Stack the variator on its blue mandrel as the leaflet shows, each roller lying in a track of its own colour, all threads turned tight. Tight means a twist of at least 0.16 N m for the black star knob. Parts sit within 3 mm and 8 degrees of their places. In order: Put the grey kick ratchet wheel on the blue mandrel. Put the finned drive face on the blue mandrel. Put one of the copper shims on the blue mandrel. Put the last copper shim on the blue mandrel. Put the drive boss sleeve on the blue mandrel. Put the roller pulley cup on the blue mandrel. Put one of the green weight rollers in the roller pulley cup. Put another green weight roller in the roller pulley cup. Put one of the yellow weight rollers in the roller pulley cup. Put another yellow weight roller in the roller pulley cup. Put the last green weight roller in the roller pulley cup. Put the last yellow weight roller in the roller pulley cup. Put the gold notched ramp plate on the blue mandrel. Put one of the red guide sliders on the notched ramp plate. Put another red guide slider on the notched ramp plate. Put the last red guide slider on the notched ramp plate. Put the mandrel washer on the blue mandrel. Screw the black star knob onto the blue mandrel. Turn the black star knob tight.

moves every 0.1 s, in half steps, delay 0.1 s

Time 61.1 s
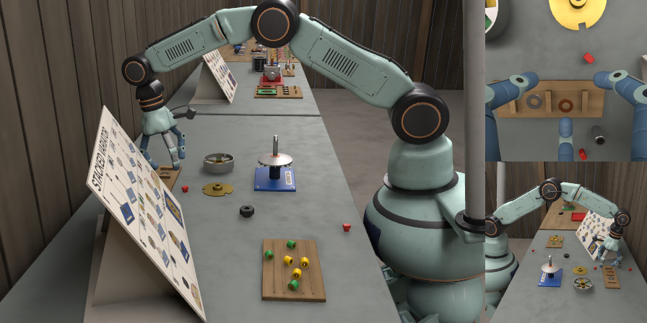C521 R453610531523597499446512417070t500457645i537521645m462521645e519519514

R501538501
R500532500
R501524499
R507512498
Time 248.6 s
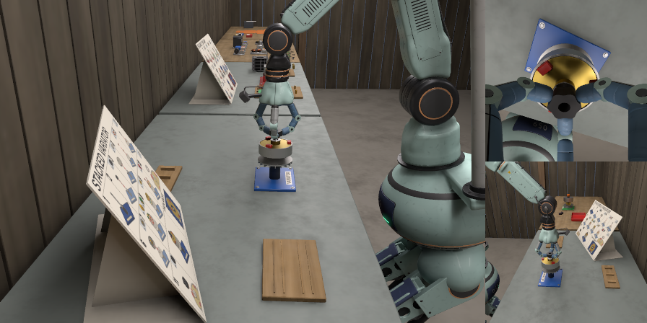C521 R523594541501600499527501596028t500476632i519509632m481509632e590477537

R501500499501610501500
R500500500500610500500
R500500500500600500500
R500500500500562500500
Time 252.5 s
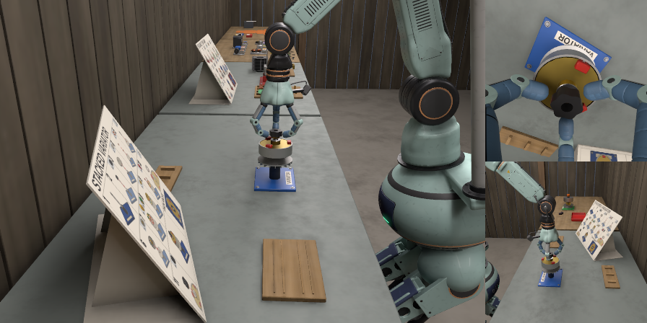C521 R522594541499600500504500400043t500470632i526514632m474515633e591477537

R500500500500382500500
R500500500500382500500
R500500500500392500500
R500500500500434500500
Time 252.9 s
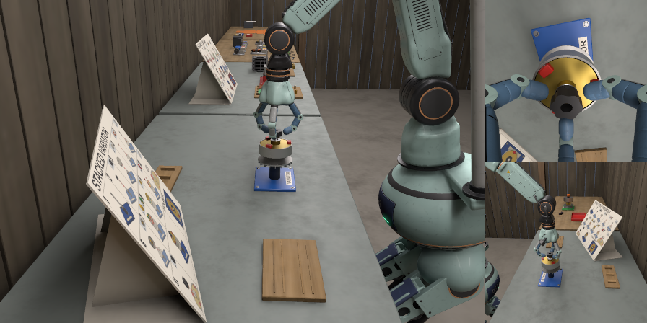C521 R522594541499600499585500448043t500470632i526514632m474515633e591477537

R500500500500476500500
hold
hold
Rt500506500i496498500m504497500
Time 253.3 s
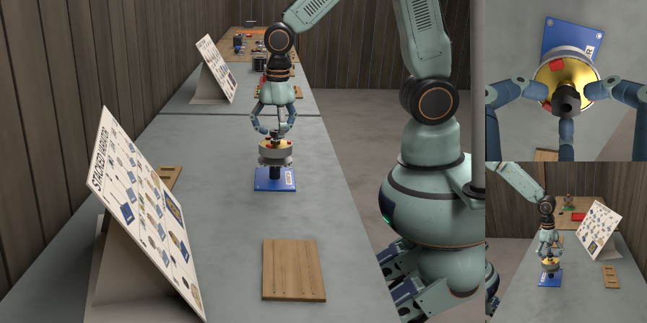C521 R522594541499600499594500466043t500470632i526514632m474515633e591477537

hold
Rm504498500
Rt500503501i496498501m504498500
Ri496498501m504498500
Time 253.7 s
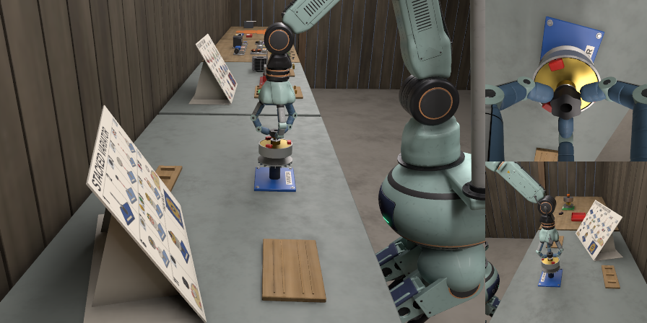C521 R522594541499600499594500466033t500476632i522512632m478512633e591477537

Rt500503500i496498500m501500500
Rt500499499i499500499m501499499
Rt500501498i496498497m504498497
Rt500502498i495497497m506496497
hold
R500498500500508500500
R500498500500546500500
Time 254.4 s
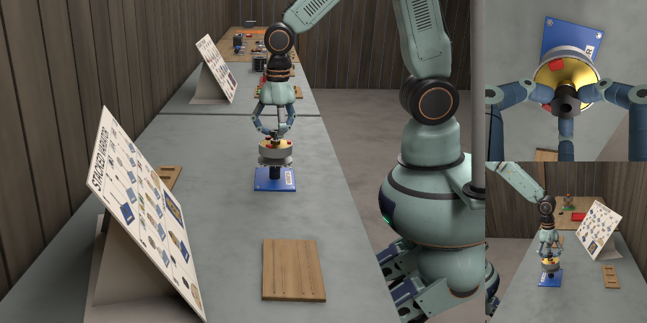C521 R522594541499600499594500466029t500477632i519511632m480511632e591477537

R500500500500586500500
R499500501500604500500t500503499m505497497
R499500501500608500500i494498497m506496497
R500500500500610500500t500504498i493497496m506496496
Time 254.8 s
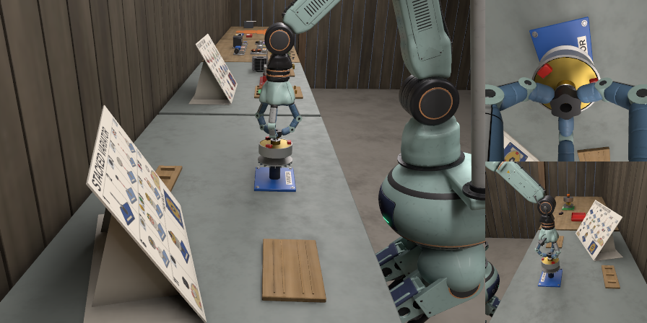C521 R522594540499600500563500422029t500477632i519510632m480511632e591477537

R500500500500610500500m507495496
R499500501500608500500
R499498501500608500500m506495496
R499498501500610500500
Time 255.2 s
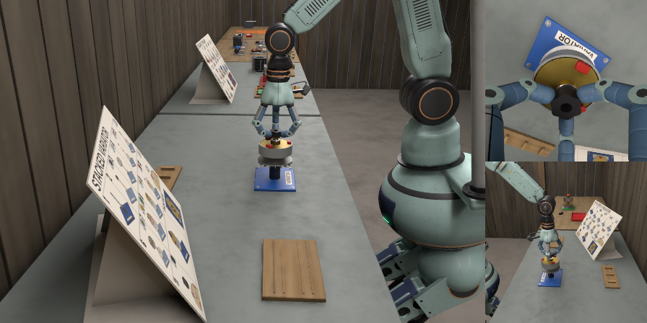C521 R522594540499600501476500403028t500478632i519510632m481511632e591477537

R499500501500610500500
R499500501500608500500
R499498501500608500500
R499500501500610500500
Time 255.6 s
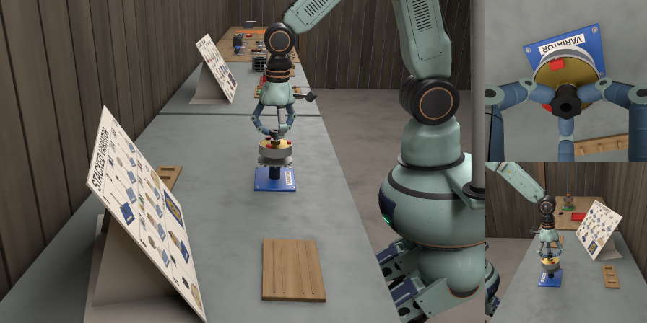C521 R522594540499600501418500443028t500478632i520510632m481511632e591477537

R499500501500610500500
R501498501500608500500
R501500501499610501500
R500500500499610501500
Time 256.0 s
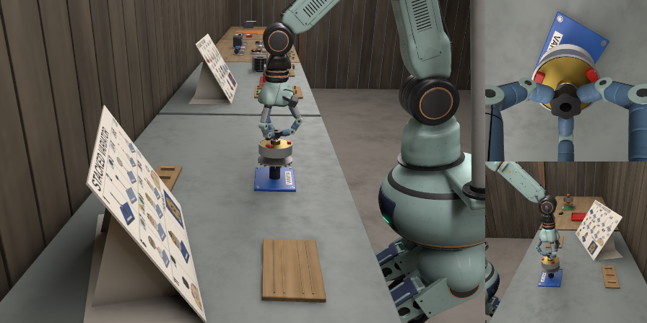C521 R522594540500600501405500532028t500477632i520510632m481511632e590477537

R499498501500608500500
R500500503500608500500
R501500501500610500500
R500498500500610500500
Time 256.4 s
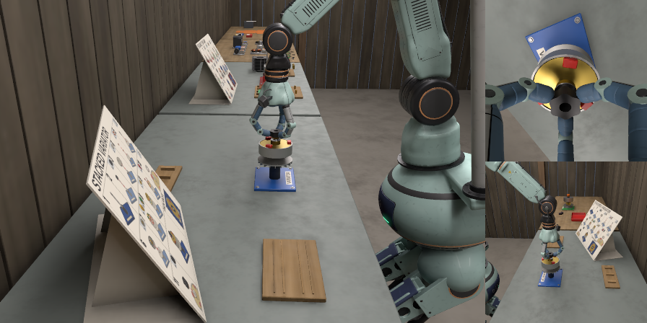C521 R522594541501600500450500587028t500477632i519510632m481510632e590477537

R500500500500610500500
R500500500500610500500
R500498500500608500500
R500500500500608500500
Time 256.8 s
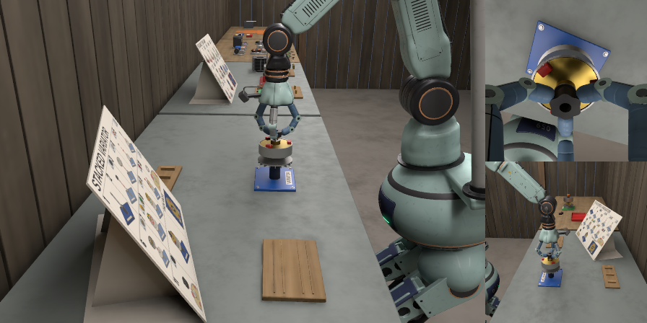C521 R522594541501600499531500595028t500477632i519510632m481511632e590477537

R500500500500608500500
R500498500500608500500
R500500500500600500500
R500500500500564500500
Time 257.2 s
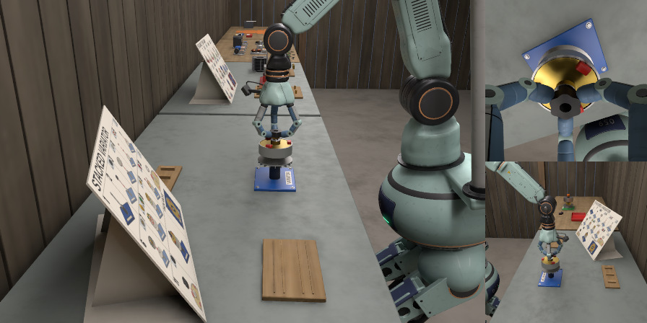C521 R522594541500600499591501542028t500477632i519510632m480511632e591477537

hold
Rt500503499i494498497m505496497
Rt500502499i495499498m503496498
Ri497499498m503497498
